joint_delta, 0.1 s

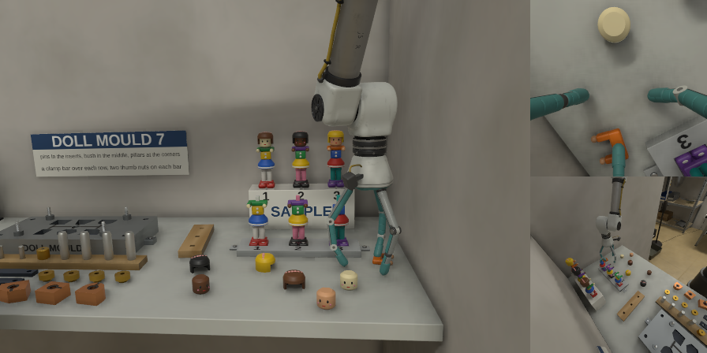R joints 31 96 -93 98 85 -28 -7, 188 -682 17, 0 0 -100, 98 21 0, 75, tips 0 -44 199, 38 22 199, -38 22 199. Torso joints 532. Base. Camera -541 -339 344, 96 -20 -20, -21 -98 -3

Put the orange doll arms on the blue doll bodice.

R484515484543435527568501t500500500i501501500m500500500 B500500500
